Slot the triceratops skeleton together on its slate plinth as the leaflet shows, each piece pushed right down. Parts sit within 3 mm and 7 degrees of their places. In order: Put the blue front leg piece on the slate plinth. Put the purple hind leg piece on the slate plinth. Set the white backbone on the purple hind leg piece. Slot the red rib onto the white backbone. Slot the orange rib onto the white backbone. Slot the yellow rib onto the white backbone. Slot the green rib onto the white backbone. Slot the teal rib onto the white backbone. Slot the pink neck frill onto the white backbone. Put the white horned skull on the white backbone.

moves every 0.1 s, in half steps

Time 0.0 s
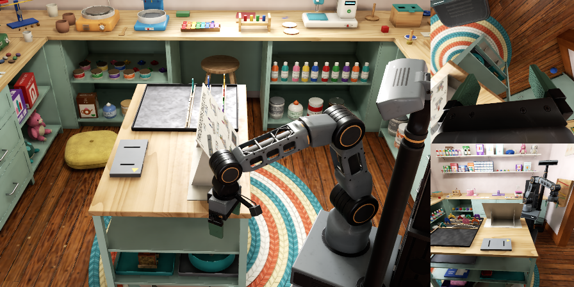C534 R509724485501600501454501411094e589662516

R499502503
R499498503
R499490503e490492492
R499478503e490478492
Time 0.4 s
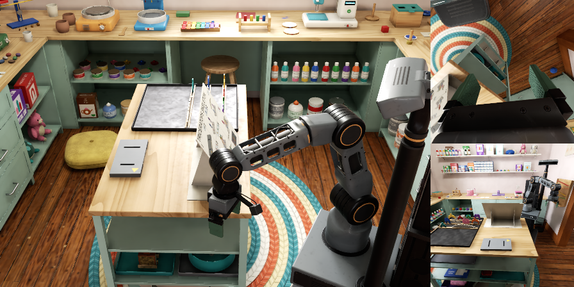C534 R509722484500600501454501411094e589661516

R501468504e490466492
R501460504e490462492
R498450504e490460492
R498448504e490460492
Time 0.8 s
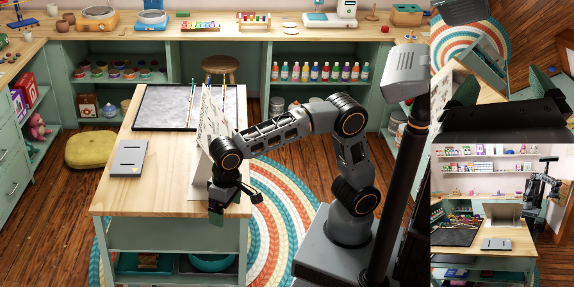C534 R509712484500600501454501411094e589652517

R499456503e490462492
R499460503e490462492
R499462503e490462492
R501462504e490462492
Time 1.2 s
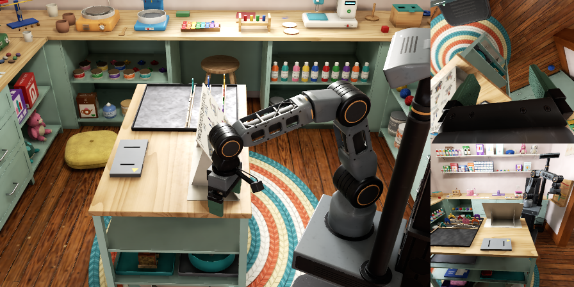C534 R509702484500600501454501411094e589643517

R501462504e490462492
R499462506e490464492
R498462504e490464492
R499460503e489462491
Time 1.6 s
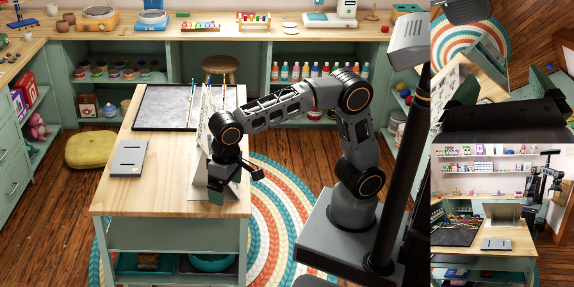C534 R509694485500600501454501411094e589634517

R499462503e489462491
R499462503e490462492
R499460506e490462492
R501460504e490462492
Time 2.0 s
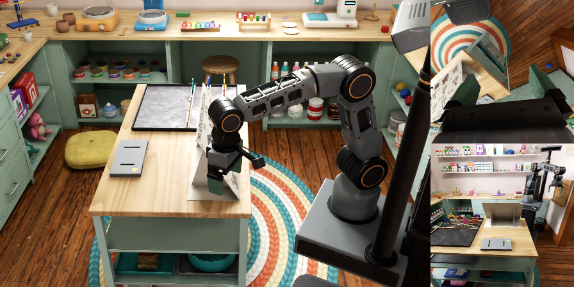C534 R509685485500600501454501411094e589625517

R499464503e489464491
R499468503e489464491
R498478504e487468492
R499490506e489482491
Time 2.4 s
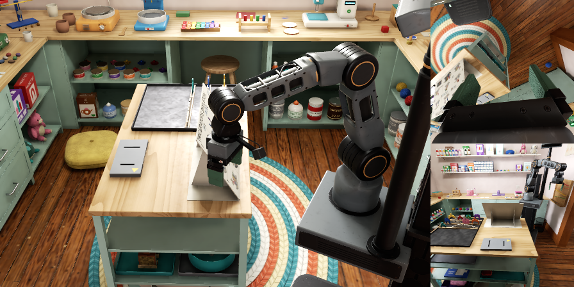C534 R509678484500600501454501411094e589617517

hold
hold
hold
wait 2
B500500497
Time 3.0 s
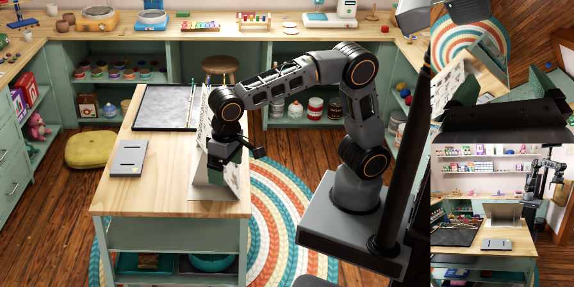C534 R509678485500600501454501411094e589616517

B500500489
B500500479
B500500468
B500500459
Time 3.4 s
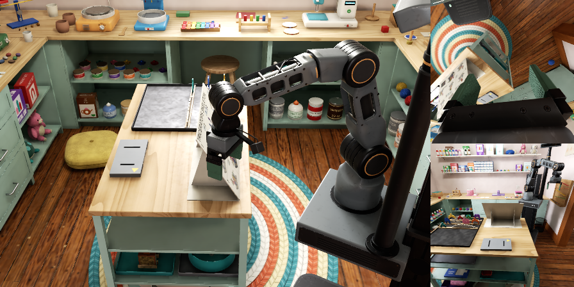C534 R509678491500600500449500414094e588616518

R488508501 B500500451
B500500443
B500500437
B500500430
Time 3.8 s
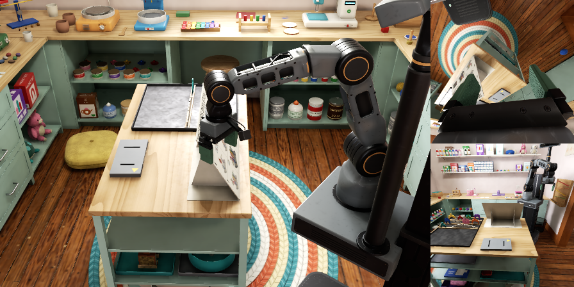C534 R505678510501600501436501423094e586617524

R499500506 B500500425
B500500422
B500500419
B500500418
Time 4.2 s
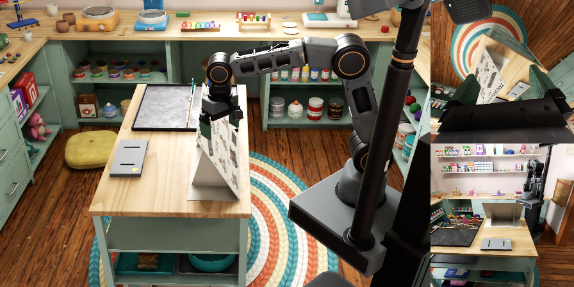C534 R507678538501600500420501440094e588617533

B500500418
B500500419
B500500422
B500500424
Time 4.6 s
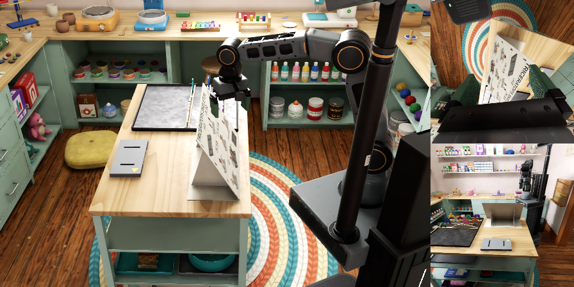C534 R514678563501600500409501458094e593617541

B500500429
B500501435
R498502501 B500501443
B500501451
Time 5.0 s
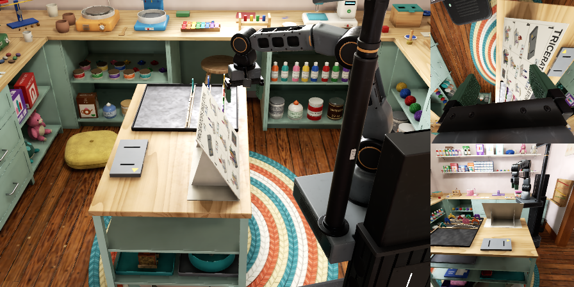C534 R527678586501600500402501480094e598617546

B500501459
B500501468
R497502502 B500501478
R496502501 B500501487
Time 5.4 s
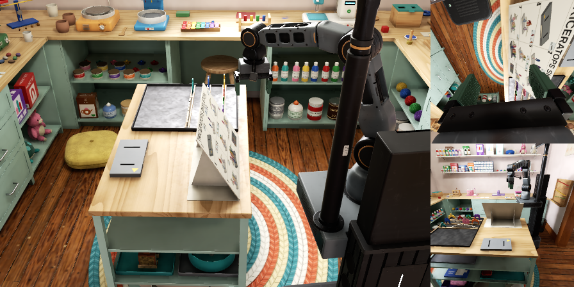C534 R534678595501600500401501490094e601617549

B502501495
B509501495
B519501488
B529500478
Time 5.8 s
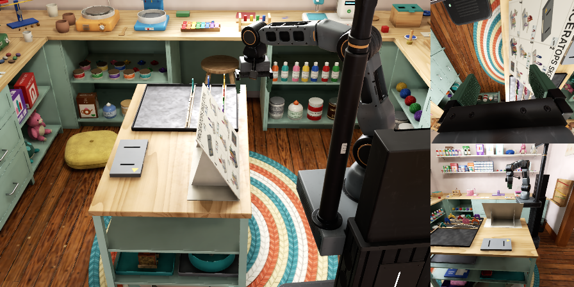C534 R534678598501600500400501490094e601617553

R500504507 B539499467
B548498461
B556498457
B561497456
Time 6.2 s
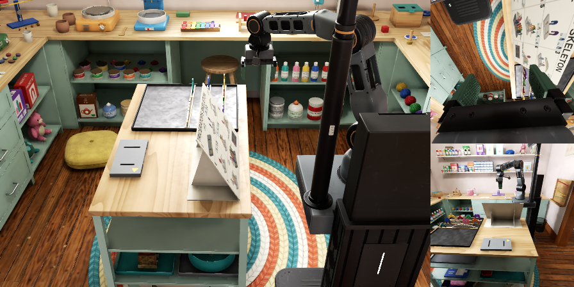C534 R541678628501600500400501500094e603617574

B565497453
B567496453
B569496453
B568496454
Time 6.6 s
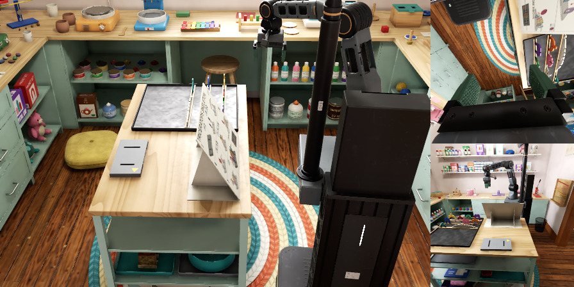C534 R556678667501600500401501514094e610617605

B566496457
B562496458
B554497467
B547498473
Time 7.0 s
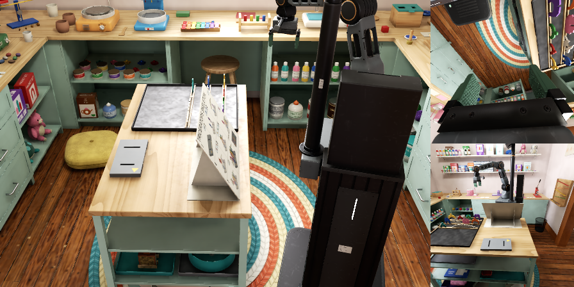C534 R573679700501600500403501526094e618617633

B540498476
B531499482
B520499489
R496500498 B510499496
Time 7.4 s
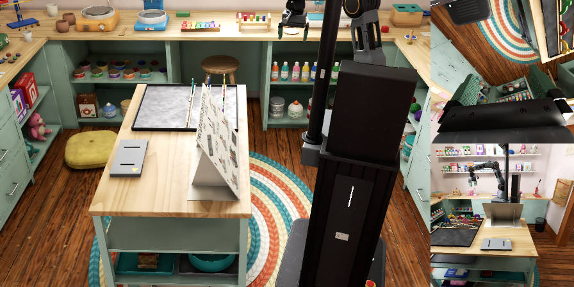C534 R584678717500600499405501531094e624618647

hold
hold
hold
hold
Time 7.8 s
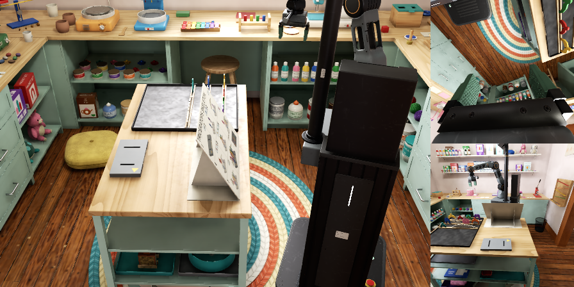C534 R584678717500600500405501531094e624618648

hold
hold
R496502501 B500500501
B501500505
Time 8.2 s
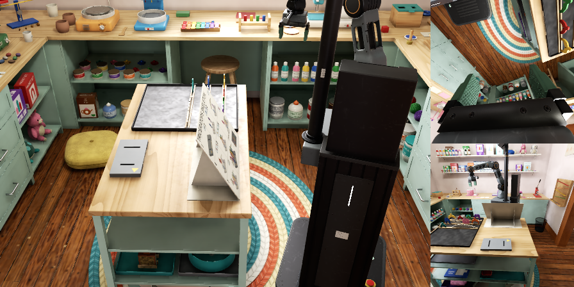C534 R584678717500600500405501532094e624618648

R497502502 B502500511
B503500517
B504500524
R496502501 B505500529
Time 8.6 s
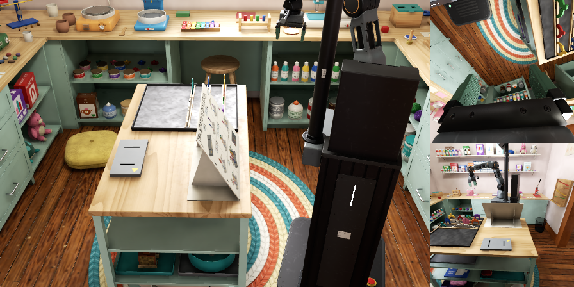C534 R580678716500600500404501527094e623618648

B506500535
B506500540
B507500546
B509500551
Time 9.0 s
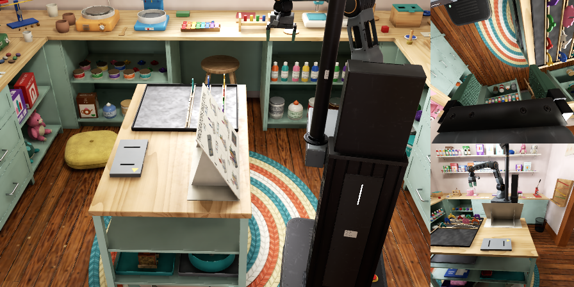C534 R569678711501600500401501516094e619618649

B510501556
B510501561
R496502501 B511501566
B512501569
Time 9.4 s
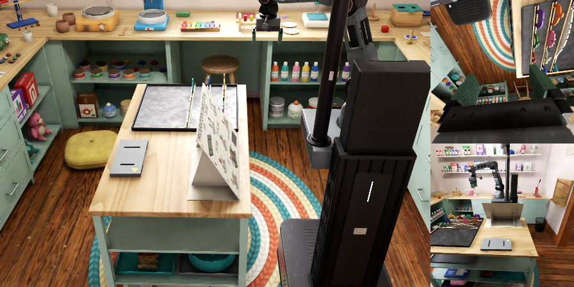C534 R553678702501600500400501499094e614618650

B513501573
R496502501 B513501578
B513501581
B514501582
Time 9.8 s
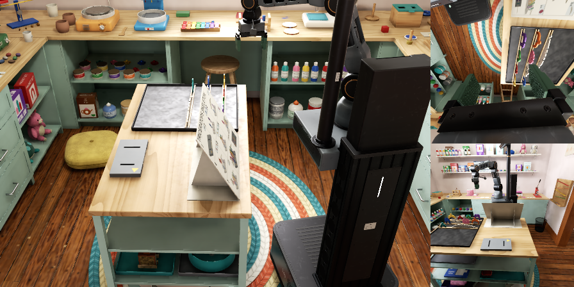C534 R535678687501600500403501477094e606618650

B515501587
B515501588
B515501587
B515501588
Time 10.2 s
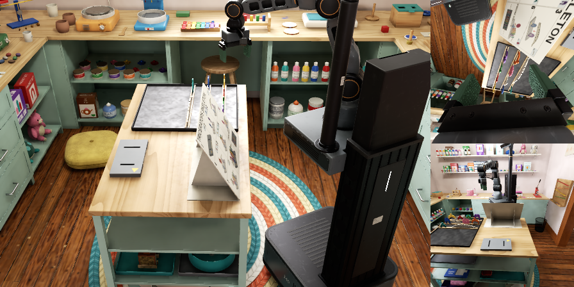C534 R520678664501600501412501453094e600617648

B515501588
R490508510 B516501590
B515501590
B514501589
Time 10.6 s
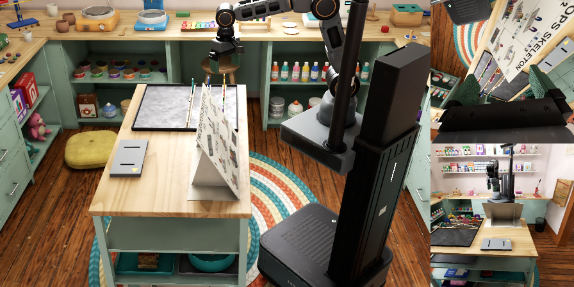C534 R510678641500600500426501432094e592617644

B514501588
B515501587
B515502587
B514502583
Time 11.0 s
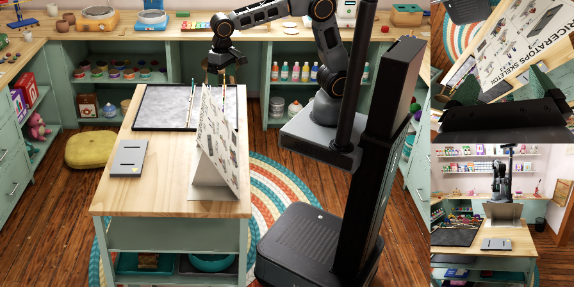C534 R508678615500600500445501416094e586617639

R498502501 B513502578
B513502575
B512501569
B511501564
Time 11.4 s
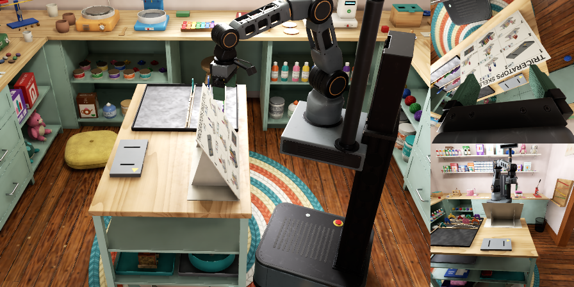C534 R511678592500600501465501406094e582617633

B510501561
B510501557
B509501553
B508501547
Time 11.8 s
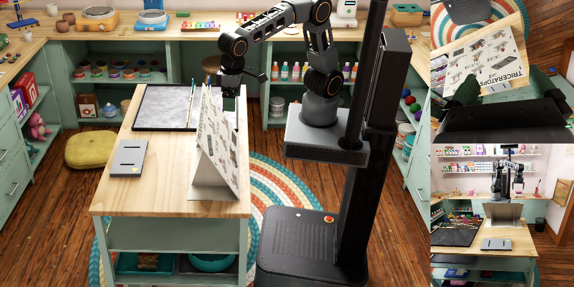C534 R516678577500600501480501402094e580617627

B507501541
R497502502 B506501535
B505501530
B504501524
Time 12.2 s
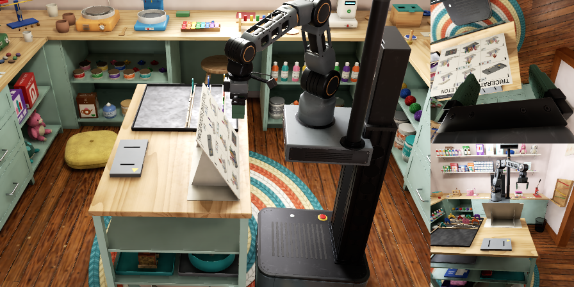C534 R521678566500600501492501400094e579617624

B503501519
B502501513
R496502501 B501500507
hold
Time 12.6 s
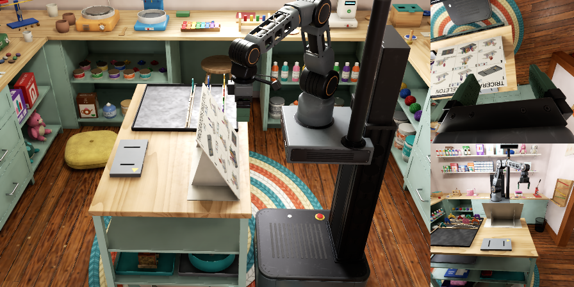C534 R524678561500600501497501400094e578617622

hold
hold
B504500500
B515500500
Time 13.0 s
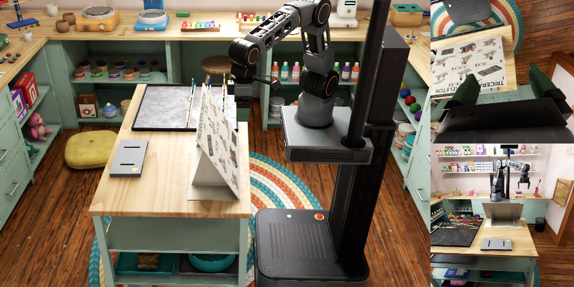C534 R523678561500600501498501400094e578617622

B527500499
B530500499
B521500499
hold
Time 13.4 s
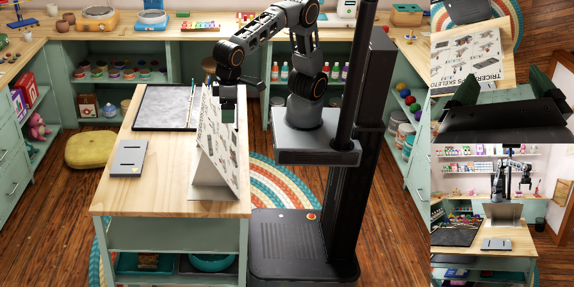C534 R512679560500600501498501400094e569616625

R502498511
hold
hold
hold
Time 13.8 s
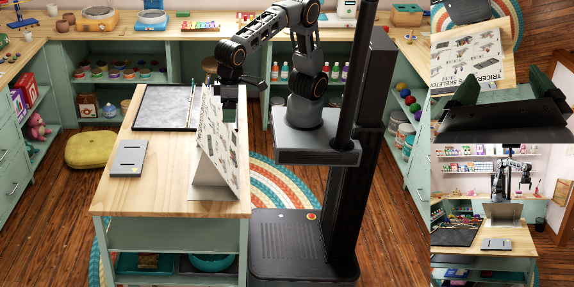C534 R514678560500600501497501400094e569616625

hold
hold
hold
hold
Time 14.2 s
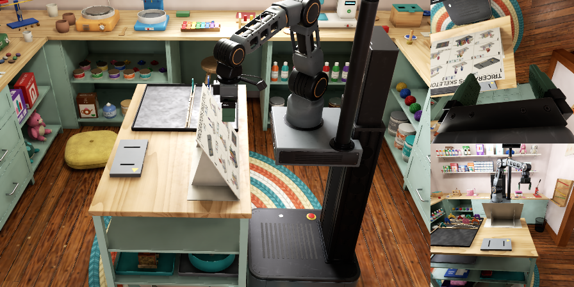C534 R513678561500600501497501400094e569616625

hold
R496504512500498500460
R500506517500496500460
R499510530499494498460
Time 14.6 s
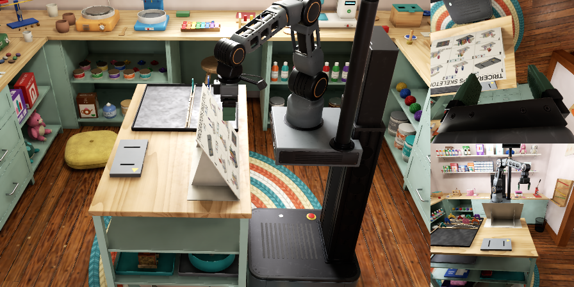C534 R513679563500600501499501400085e570616626

R497514541501492497460
R497518556501490497460
R498520567499488496460
R498524582499484496468
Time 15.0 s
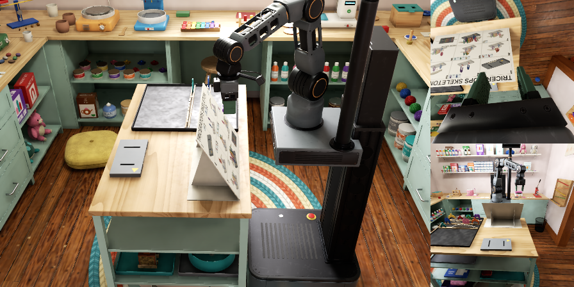C534 R513682576503600500508500400049e573614631

R496528593501480494500
R499530600501478494500
R499532608502478496500
R498532610502478496500
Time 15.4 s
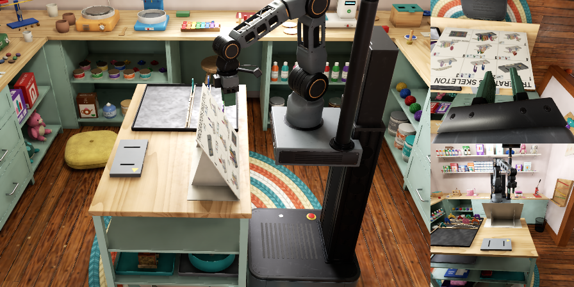C534 R514688597505600501523500403030e579613638

R497532612504478495500
R497534612503476493500
R498534613503476493500
R496534614504478495500
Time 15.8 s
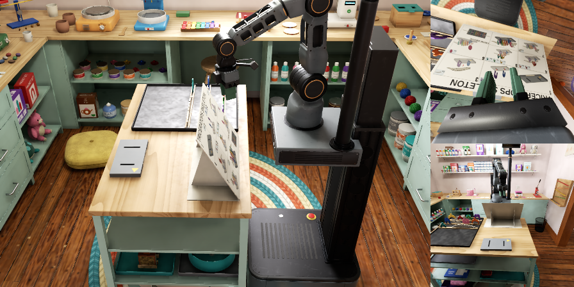C534 R514694621509600503540499408030e582612641

R495532613505478497500
R497532612507476495500
R497534612505476494500
R494534611504478495500
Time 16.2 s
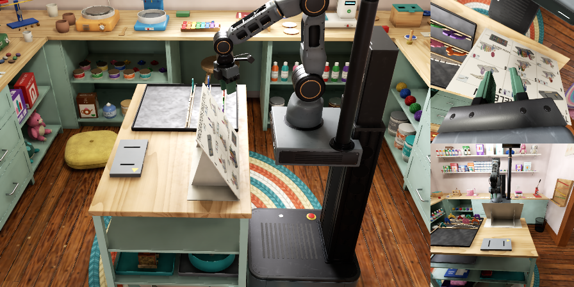C534 R515701644512599507555500416030e581612642

R493534614504478495500
R491532611507476495500
R488532610507476495500
R484532611507478495500
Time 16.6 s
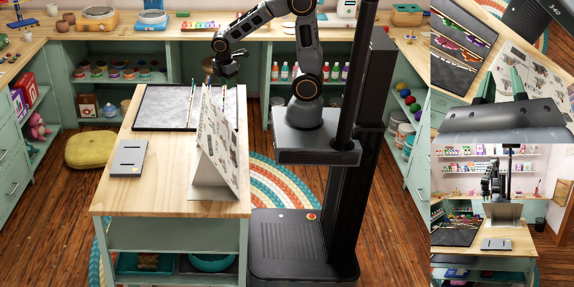C534 R514708667513598512568499427030e574613645

R481532610505478497500
R478532612505476497500
R474530610508476497500
R471530610508476497500
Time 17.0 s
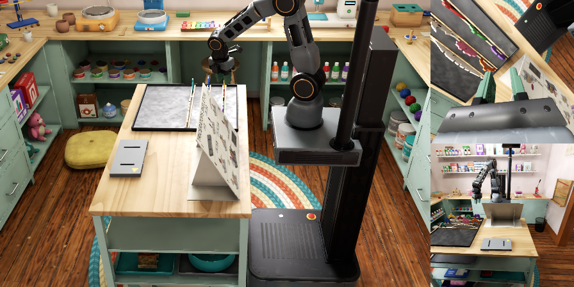C534 R510714690513598517580500439030e563617653

R468532612508476497500
R470532611506478498500
R470532611506478498500
R470532611508476497500
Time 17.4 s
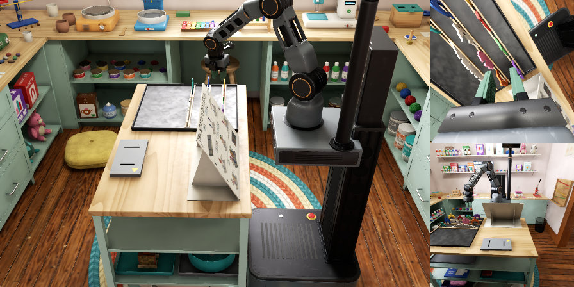C534 R505720713512597522589500454030e553623665

R468532612508476497500
R467532610506476498500
R467530610506476498500
R466532613506478498500
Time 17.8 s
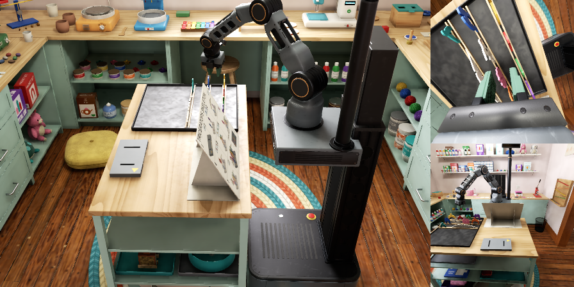C534 R501726733510596527595500468030e546633677

R466532613507478500500
R468532609507478500500
R469532606507478500500
R471532595507480500500
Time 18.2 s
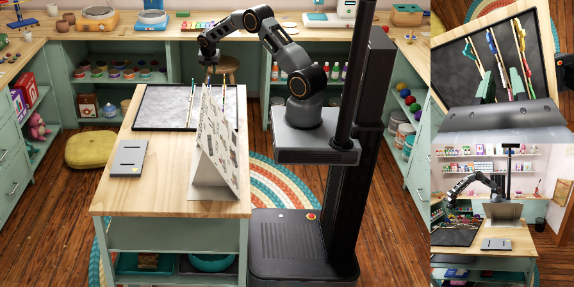C534 R494734759505595532599500485030e541647689

R475528583507482500500
R480524567507484500500
R486518551506488501500
R491510533504492502500
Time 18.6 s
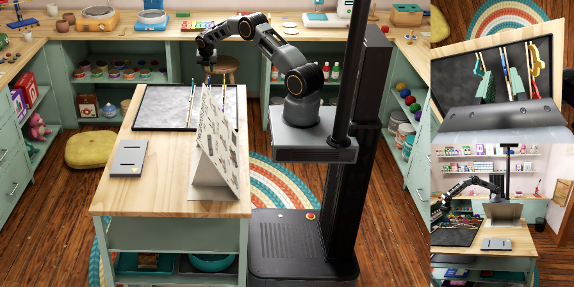C534 R491739772502594535600499496030e540657696

R491512526504494502500
R492516517
R494514509
hold
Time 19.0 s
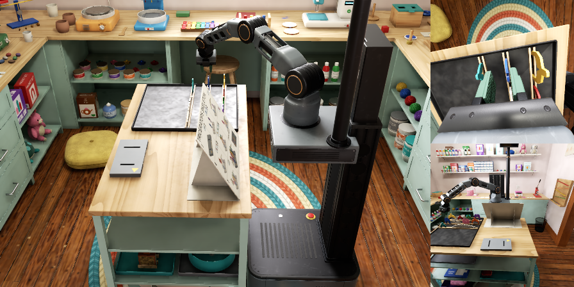C534 R490741775501593536600500498030e540661698

hold
hold
hold
R500506500
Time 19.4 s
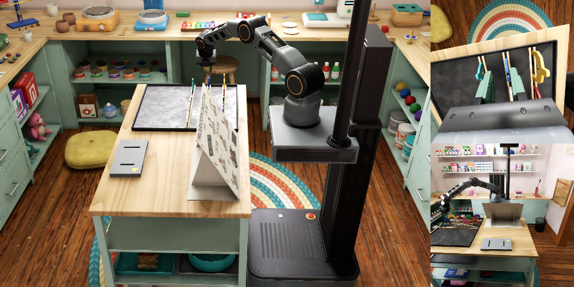C534 R490741775501593537600500497030e539661698

R502508499
R502510496499500498500
R504512495
R505516494
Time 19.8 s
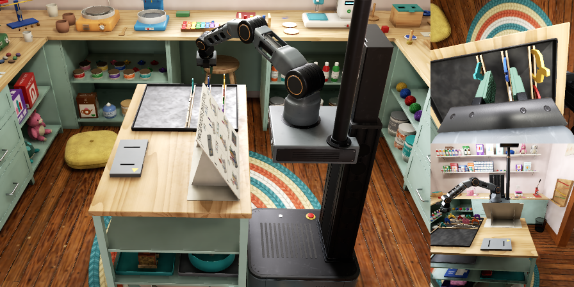C534 R490743774501593536600500498030e539661698

R505516494
R505516494
R504514495
R504512495
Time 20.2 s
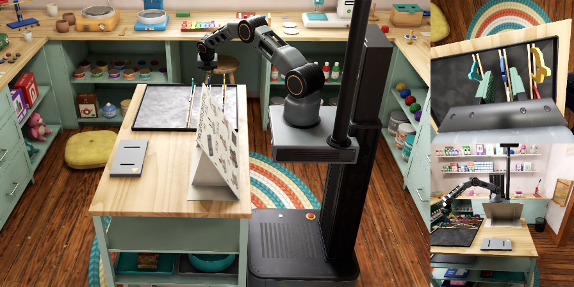C534 R492746773501593536600500498030e540661698

R502508499
R500506500
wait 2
R500502500
hold
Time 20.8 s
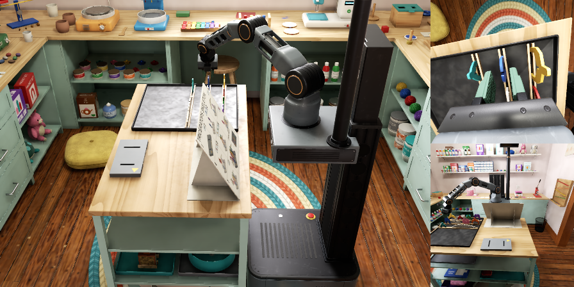C534 R492746773501593536600500498030e540660698

hold
R500508500
R499514503
R499522503497498499500
R499526503
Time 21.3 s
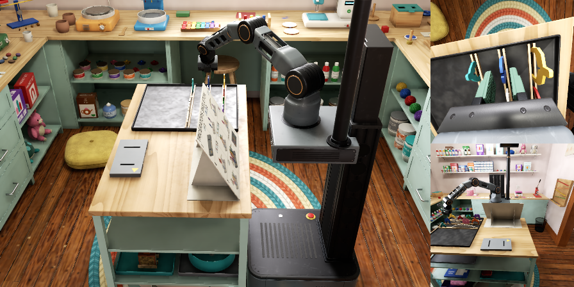C534 R492748773501594535600499498030e539662698

R499530503
R498530501500500500493
R500522500
R500514500500500500493
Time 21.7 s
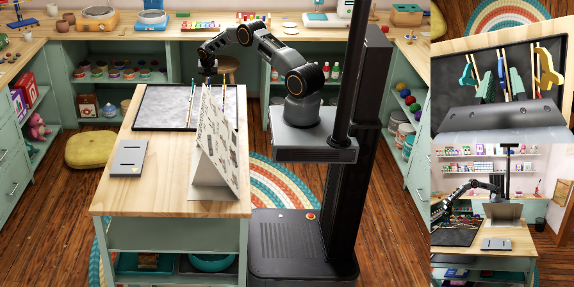C534 R492754773501594535600499498030e539665699

R500508500
hold
R498502501500500500493
hold
